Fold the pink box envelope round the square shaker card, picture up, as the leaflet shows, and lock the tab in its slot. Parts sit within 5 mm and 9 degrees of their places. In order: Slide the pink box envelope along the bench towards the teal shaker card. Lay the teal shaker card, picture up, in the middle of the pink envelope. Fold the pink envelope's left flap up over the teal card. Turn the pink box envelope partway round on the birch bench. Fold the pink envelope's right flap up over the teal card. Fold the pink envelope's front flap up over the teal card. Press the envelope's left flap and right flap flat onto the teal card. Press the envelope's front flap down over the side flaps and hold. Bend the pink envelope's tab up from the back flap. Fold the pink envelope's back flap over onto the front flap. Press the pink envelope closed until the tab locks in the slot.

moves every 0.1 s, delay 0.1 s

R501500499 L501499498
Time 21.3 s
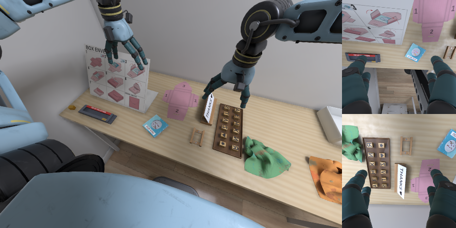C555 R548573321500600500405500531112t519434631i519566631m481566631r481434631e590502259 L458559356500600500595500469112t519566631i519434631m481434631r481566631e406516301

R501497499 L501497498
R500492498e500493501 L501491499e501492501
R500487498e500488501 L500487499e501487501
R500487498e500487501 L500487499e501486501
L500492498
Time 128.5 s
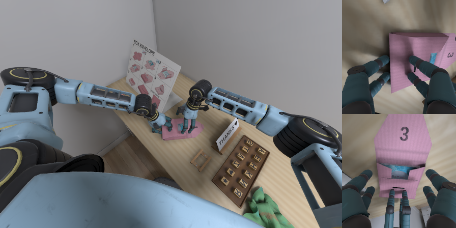C555 R517627327479598497522501402093t519445631i519555631m481555631r481444631e585565278 L492636324534594504593466511034t519525631i519475631m481475631r481525630e405552309

R514497501504480500500t500512492i500488493m500488494r500511496
R515499502504480499500t500515485i500486486m500487487r500511490
R516500502504480499500t500515484i500484484m500484483r500515484
R516501502504480499500t500511487i500487486m500487485r500515484
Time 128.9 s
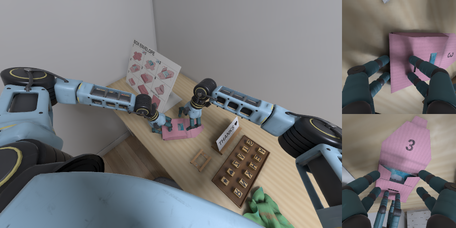C555 R522626328480598497544506410062t519462623i519540625m481540626r481457628e588564277 L492636324534594504593466511034t519525631i519475631m481475631r481525631e405552309

R516502502503480500500t500508491i500490490m500490489r500512487
R517503502503480500500t500508496i500492494m500492494r500509492
R517504503504481500500t500503498i500492496m500492496r500508495
R517504503504481499500t500505499i500498498m500497498r500507497
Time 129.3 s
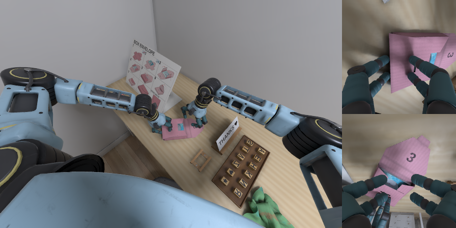C555 R527627329482598496564509423033t519476610i519525611m481526611r481473612e590564276 L492636324534594504593466511034t519525631i519475631m481475631r481525631e405552309

R516505503504480499500t500503500i500496499m500496499r500502499
R516506503504480499500t500501499i500498499m500498499r500502499
R516507503504480500500t500502498i500494497m500494497r500505497 Lr500500499
R515508502504480500500t500501500i500499500m500499500r500501500
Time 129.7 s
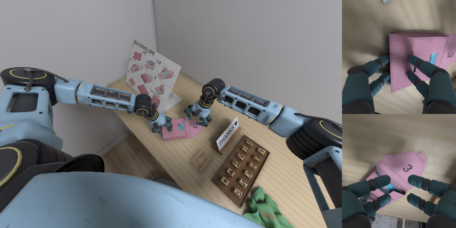C555 R533628331483599496580511441025t519480609i519521609m481521609r481479609e591564275 L492636324534594504593466511034t519525631i519475631m481475631r481525631e405552309

R515508502504480500500t500503500i500497499m500497499r500504499
R514509502504481499500t500500501i500501501m500501501r500499501
R514510503504481499500i500501501m500501501 Lt501500500r500500501
R513511502504481499500r500499501
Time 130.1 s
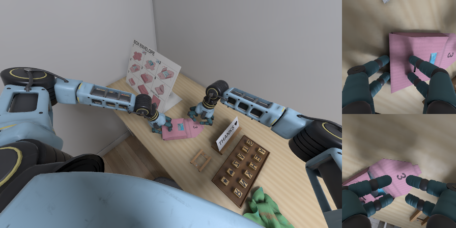C555 R538631332484599497591513462020t519482608i519518608m481518608r481482608e593564274 L492636324534594504593466511034t519525631i519475631m481475631r481525630e405552309

R512511502504480499500i500501501
R511511502504480500500
R510511502504480500500
R508511501503481500500 Lt499500500
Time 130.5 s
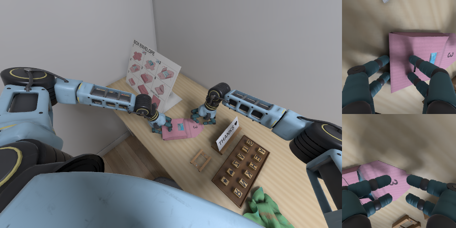C555 R542635333486599498598514484022t519481609i519519609m481519609r481481609e594565273 L492636324534594504593466511034t519525631i519475631m481475631r481525631e405552309

R507511500503482499500
R505511500503485499500
R504510500
R503509500
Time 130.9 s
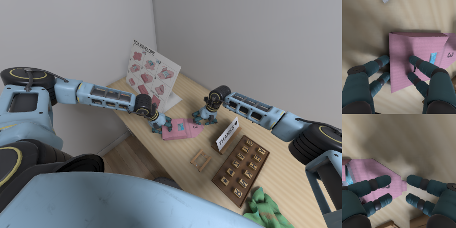C555 R544639333487599498599513506022t519481609i519519609m481519609r481481609e593567273 L492636324534594504593466511034t519525631i519475631m481475631r481525631e405552309

R502508500
R501508499500500501500 Lr500500499
R499510499500500504500
R497510499500500506500 Lt500499499
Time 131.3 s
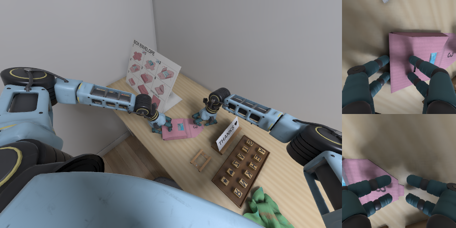C555 R545642334487599498599513510022t519481609i519519609m481519609r481481609e593568273 L492636324534594504593466511035t518525631i519475631m481475631r481525631e405552309

R495507498
R493503498500500502500 L501500499r500500501
R491502498500500499500 L504499500500501500500
R491502498m500501501 L507499500
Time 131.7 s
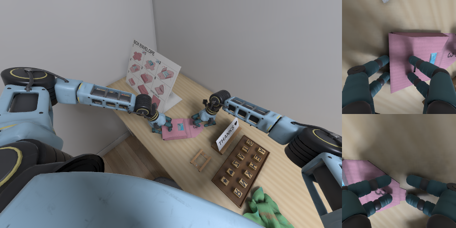C555 R544645334482598498598518510022t519481609i519519608m481519608r481481609e593570272 L492637324534594504593466511034t518525630i519475631m481475631r481525631e405552310

Lt500500501
Ri500501501 L504500500501501500500i500501500r500501500
R497502498500500500500i500501501m500498501 Li500502500m500502500
Rm500497502 Lm500503500
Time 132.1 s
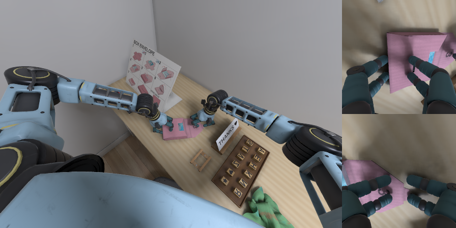C555 R542644334483599498598517510022t519481609i519519609m481522608r481481609e591570273 L493636324534594503594466510036t518525631i519473631m481473631r481525631e406552311

L501501499500500500500t500501500i500503500
Ri500501501m500496502
R498503499501500499500 Li500504500m500504500
R498503499501500497500m500495501
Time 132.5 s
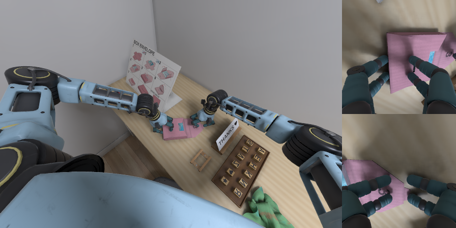C555 R542644334484599498598516510022t519481609i519519609m481522609r481481609e591569273 L493636324534594504594466510036t518525631i519473631m481473631r481525631e407552311

R498503499501500493500m500495501 Li500504499
R498503499501500490500m500495501 Lm500504499
R498502499502500488500m500494501 Lt500499500r500499500
R498500499502501487500
